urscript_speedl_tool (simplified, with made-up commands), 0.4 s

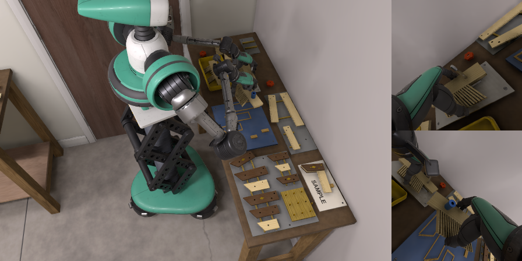R 175 1038 974, 6 100 -3, 91 -4 40, 83, tips 15 -2 124, 24 96 125, 6 96 125, -10 43 56, -22 42 51. L 213 1135 1195, 2 100 1, -98 2 -22, 84, tips 15 2 125, 23 -97 127, 7 -95 125, -10 -43 56, -22 -41 51. Base. Camera 2033, -3 81 59, 100 4 0

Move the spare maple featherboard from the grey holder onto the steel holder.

right: speedl(in_tool([0.000, 0.000, 0.000, 0.00, 0.00, 0.00]), a=5)
right: rq_move(75)
right: set_thumb([0.000, 0.000, 0.000])
right: set_index([0.000, 0.000, 0.000])
right: set_middle([0.000, 0.000, 0.000])
right: set_ring([0.000, 0.000, 0.000])
right: set_little([0.000, 0.000, 0.000])
left: speedl(in_tool([-0.001, 0.001, 0.022, 0.00, 0.00, 0.00]), a=5)
left: rq_move(72)
left: set_thumb([0.000, 0.000, 0.000])
left: set_index([0.000, 0.000, 0.000])
left: set_middle([0.000, 0.000, 0.000])
left: set_ring([0.000, 0.000, 0.000])
left: set_little([0.000, 0.000, 0.000])
set_base([0.000, 0.000, 0.000])
